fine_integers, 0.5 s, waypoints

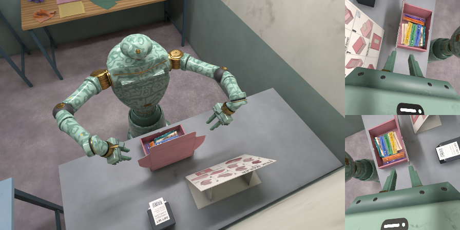R 582 -220 1097, 3 54 -84, 100 -9 -1, 33. L 584 238 1098, -2 -55 -84, -100 2 1, 33. Base. Camera 1017 -169 2039, -51 21 -84, 38 93 1
58154,-22034,109747,-19869,-18117,-5682,3332,58428,23761,109798,18691,-19083,5493,3337,0,0,0

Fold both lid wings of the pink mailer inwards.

60880,-21327,108558,-18824,-18678,-5851,3332,61162,22493,108691,18498,-18804,5880,3337,4,8,-3
